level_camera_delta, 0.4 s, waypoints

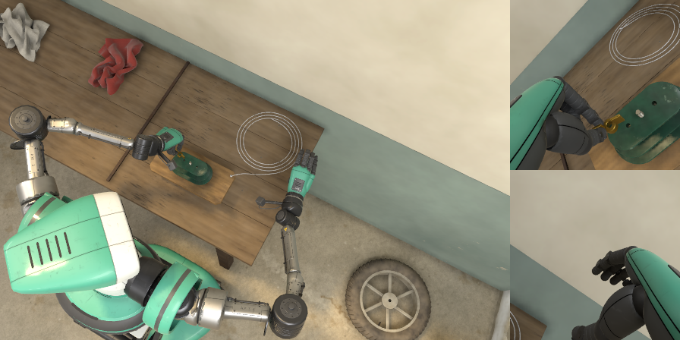R 200 1554 595, 24 64 73, 20 -77 61, 74, tips 15 2 124, 21 92 126, 4 91 125, -13 92 122, -28 92 108. L -225 1577 647, 1 100 -1, -62 0 -78, 0, tips 15 -40 125, 16 -54 126, 6 -44 67, -10 -41 60, -21 -40 54. Base. Camera 1776, 3 94 34, 100 -3 0

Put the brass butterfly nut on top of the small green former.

R500500500500500500499t500500500i500501500l500501500 L521507487504500493500t501494498i501506498m500500500r500500499l500500500 B500500500
